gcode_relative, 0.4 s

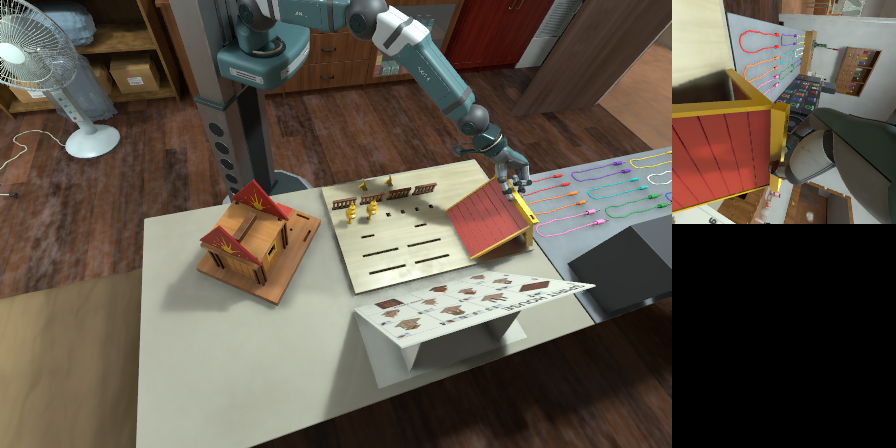R 898 -168 987, 49 -64 -59, 79 61 0, 4, tips 16 33 124, 16 60 125, 6 44 71. Base. Camera 591 -836 1588, -14 53 -84, 93 37 8

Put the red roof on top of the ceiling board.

G91 G1 X-0.6 Y0.6 Z11.8 A0.0 B0.0 C0.0 S0.0
M100 (index) 0.9 0.1 -0.8
M100 (middle) 0.1 0.2 -2.6
